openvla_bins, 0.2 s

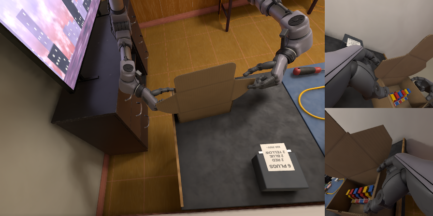R 46 -38 738, 98 -4 18, 13 87 -48, 58, tips 18 -5 124, 25 94 126, 5 44 75, -11 40 66, -27 37 60. L 332 -104 636, -83 31 47, -1 -85 53, 32, tips 15 -14 124, 23 -79 126, 5 -43 74, -11 -40 66, -27 -37 60. Base. Camera 700, -20 -51 -83

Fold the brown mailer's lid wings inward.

128 128 128 128 128 128 154 127 129 128 128 129 127 128 128 128 128 128 128 128 128 128 120 117 137 125 122 118 84 128 128 128 128 128 128 128 128 128 128 128 128 128 128 128 128 128 128
